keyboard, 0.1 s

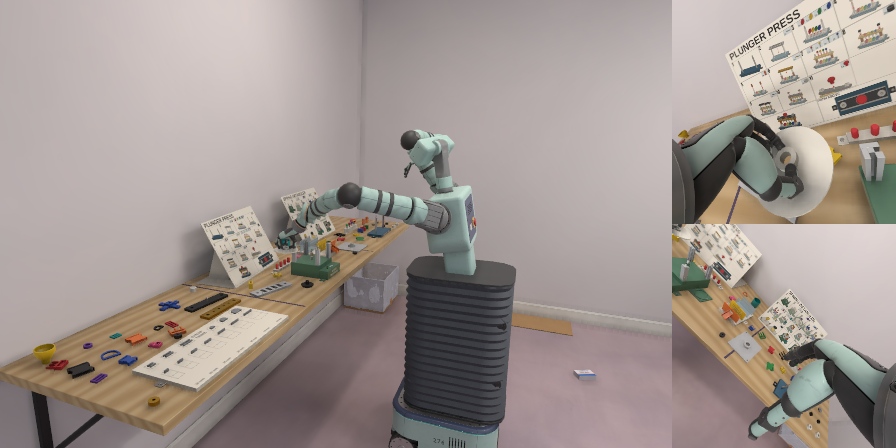R 411 288 2378, 0 100 0, -93 0 38, 81, tips 13 -10 103, 18 89 104, 3 90 105. L -210 547 1894, -3 97 26, 99 0 14, 12, tips 14 -21 91, 14 -55 92, 5 -37 52. Base. Camera 687, 0 22 97, 100 -1 0

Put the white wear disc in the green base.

L> d14 r4 w14 x12
